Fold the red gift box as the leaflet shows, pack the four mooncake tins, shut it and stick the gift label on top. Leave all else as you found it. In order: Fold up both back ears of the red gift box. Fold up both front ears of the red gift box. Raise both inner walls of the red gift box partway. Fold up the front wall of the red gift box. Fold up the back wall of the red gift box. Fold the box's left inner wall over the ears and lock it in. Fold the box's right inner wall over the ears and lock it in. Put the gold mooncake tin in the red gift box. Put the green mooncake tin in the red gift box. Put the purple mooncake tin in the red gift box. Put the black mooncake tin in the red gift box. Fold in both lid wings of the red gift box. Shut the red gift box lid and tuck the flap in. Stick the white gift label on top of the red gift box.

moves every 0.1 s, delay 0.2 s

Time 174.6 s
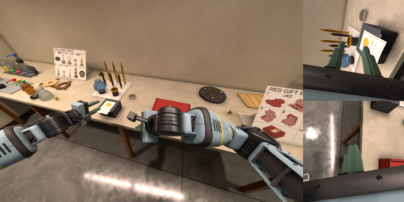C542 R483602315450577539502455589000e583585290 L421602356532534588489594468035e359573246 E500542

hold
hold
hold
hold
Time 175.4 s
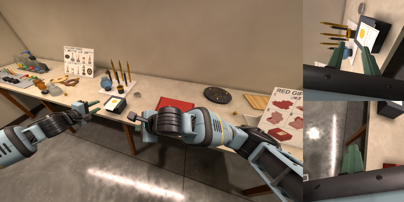C542 R483602315449577539502456590000e583585289 L421602356532534588489594468035e359573246 E500542

R541503521494505495500 L500530501500499500500
R551504526493506494500 L501538502
R550504526492506495500 L500534503
R549504525492507494500 L499521501500499500500
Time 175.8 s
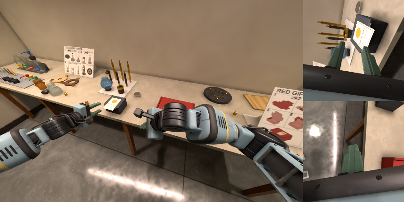C542 R491603319454580538504459591000e589583288 L421608357531535588489594467035e361577245 E500542

R549503525493507494500 L499507500
R549503525493506494500
R549504525493506494500
R549504525493506494500
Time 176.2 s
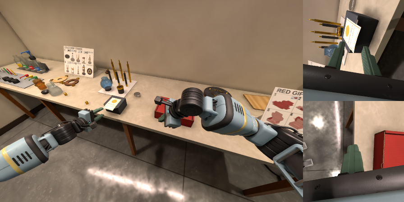C542 R513604330463587532510469595000e601578284 L421617357530534589489594467035e364583245 E500542

R549504525492506495500 L500500500
R549503525492507495500
R549503525493507494500
R548503525493506494500
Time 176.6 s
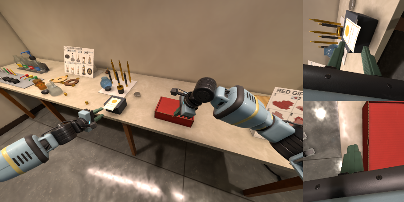C542 R532606338472593526515478596000e608574281 L421618357530534589489594467035e364583245 E500542

R548503525493506494500e503487503
R549503525493507494500e501486504
R549503524493507494500
R548503525493506494500
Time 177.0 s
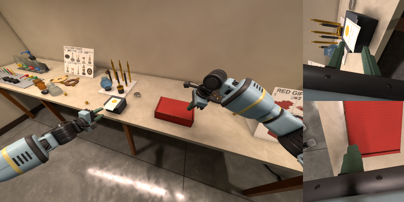C542 R556607350482597516524489596000e610569281 L421618357530534589489594467035e364583245 E500542

R545503523494506494500
R528501514496504496500
R510500505
hold
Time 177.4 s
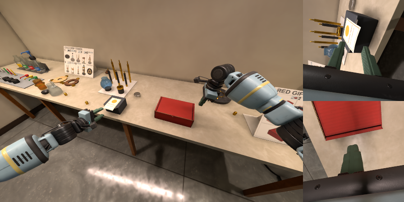C542 R574608359490599507532496595000e608564285 L421618357530534589489594467035e364583245 E500542

hold
hold
L504504510
L507507520
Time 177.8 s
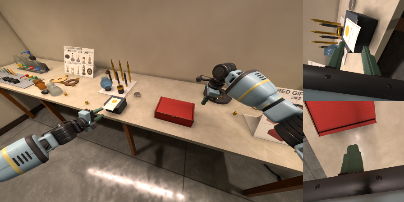C542 R579608361493600505534498594000e607563286 L421618357530534589489594467035e364583245 E500542

L509509525
L508509525
R500500500 L508509524
L507508522
